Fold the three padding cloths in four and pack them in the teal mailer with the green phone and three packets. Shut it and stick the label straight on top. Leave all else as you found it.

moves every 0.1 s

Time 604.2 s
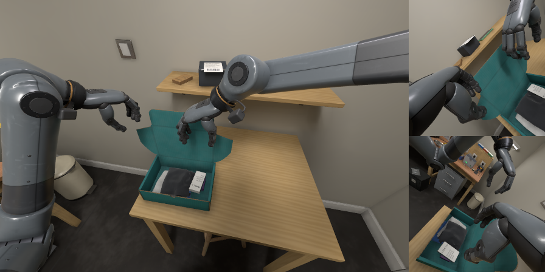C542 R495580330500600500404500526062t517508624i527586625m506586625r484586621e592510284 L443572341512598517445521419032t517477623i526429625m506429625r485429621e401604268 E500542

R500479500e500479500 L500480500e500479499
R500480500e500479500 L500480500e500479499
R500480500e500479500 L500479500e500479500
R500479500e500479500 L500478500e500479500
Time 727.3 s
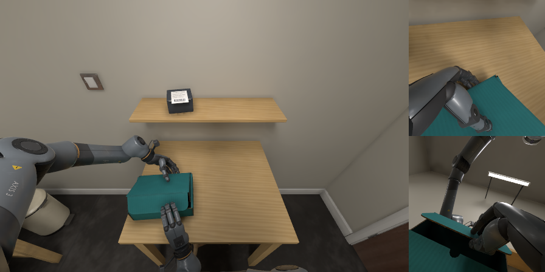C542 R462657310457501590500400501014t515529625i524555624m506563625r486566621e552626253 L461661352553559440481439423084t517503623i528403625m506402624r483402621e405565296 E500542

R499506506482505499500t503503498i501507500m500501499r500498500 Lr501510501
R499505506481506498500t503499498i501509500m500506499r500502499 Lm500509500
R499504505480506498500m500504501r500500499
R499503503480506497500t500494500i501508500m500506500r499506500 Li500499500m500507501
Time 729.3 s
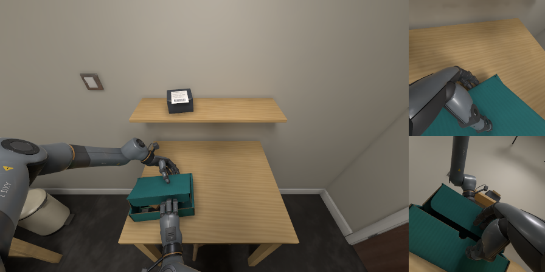C542 R462664311479563575494423563050t517514623i527580624m506580625r484583621e560629237 L461661351552564444482444419083t517503623i528404625m506404624r483405621e402563294 E500542

R502507499m500500501 L502503493505500500500
R501507499496500500500 L502503493505500500500r500503500
R501508499496500500500r500498500 L502503493505500500500m500503501
R501507499497500500500m500503500r500497500 L502502493505500500500
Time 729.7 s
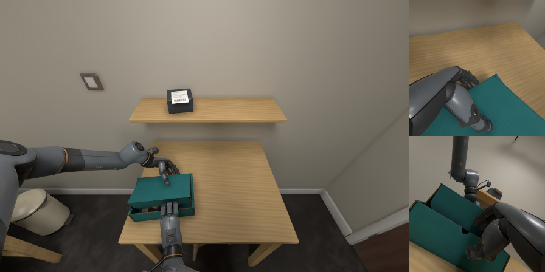C542 R463667309479566572494425566048t517514623i527580624m506578625r484582621e560629236 L461662350552569450482451415083t517503623i528403625m506404624r483405621e399562292 E500542

R501506500497500500500m500504500 L502503493505501501500t499500501r500502501e495496496
R501506500497500500500 L502503494504501501500e497497498
R501505500497500500500m500505500 L502504494503501500500m500503500r500501500e497498497
Rm500506500 L502504494503500500500
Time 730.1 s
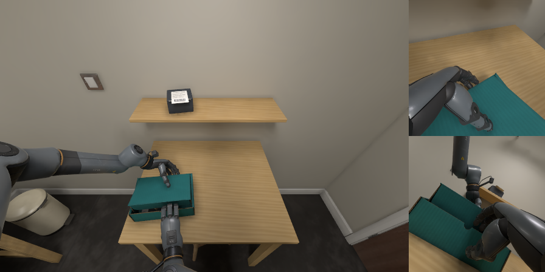C542 R463669308479568570493427568048t517514623i527580624m506577624r484580621e559629236 L461662349551573455482457411083t518503624i528403625m506404625r483405622e397561290 E500542

R501502502m500506501 L502503494502500500500i500501500
Rm500507501 L501503495501501500500t498500499r500499500
Rm500508501
Rm500508501 Li500502500
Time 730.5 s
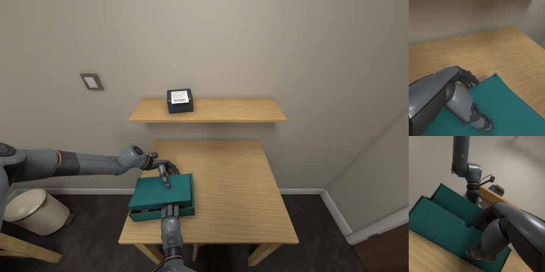C542 R463670308479568570493428569048t517514623i527580624m506577624r484580621e560629236 L461662349551574456482459411084t518503624i528403625m506403625r483404621e397561290 E500542

Rm500508501 Lt497500499m500503500
Rm500509501 Lr500499500
R500499499
R500497491m500509501 Lt496500500i500503501
R499495487 Lt496499500
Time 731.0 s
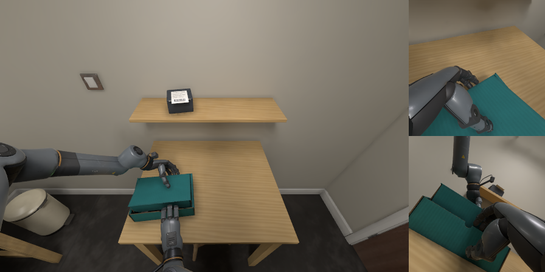C542 R463669306479569570493428569050t517514623i527580624m506581625r484580621e560629234 L461663348551574456483459411085t518504623i528403624m506403625r483404621e397561290 E500542

R498493489500501499500
R498489493499502498500 Lt497498501
R497483496498502498500m500496499
R496480498498502498500m500494499
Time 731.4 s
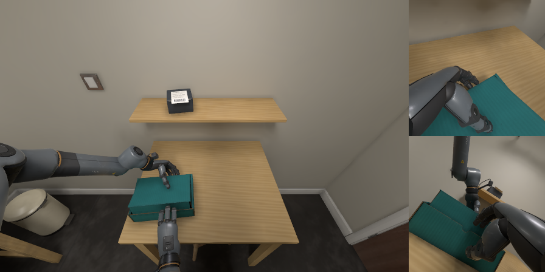C542 R462664303482570569493429570052t517514623i527580624m506586625r484580621e559629231 L462663348551574456482459411084t516504624i528404625m506404625r483404621e397561290 E500542

R496478499498502497500m500494499 Lt498497500
R497478501498502497500e496500500
R496480507498501499500 Lm500501500
R496485513498501500500 L500502497500500500500t498497500
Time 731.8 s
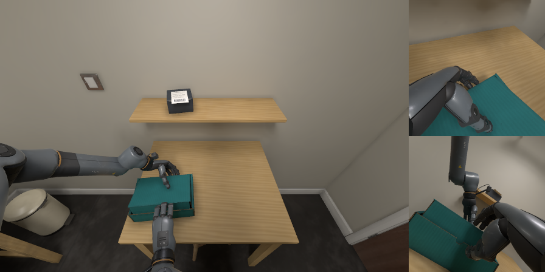C542 R460655304486572568493431572049t517514623i527580624m506580624r484580621e558629231 L462663348551574456482459410084t516504623i528404625m506404625r483404621e397561290 E500542

R498491515497500500500
R499497515497500500500 Lm500501500
R500504515497500500500 L501502498t499496501
R500508511497500500500
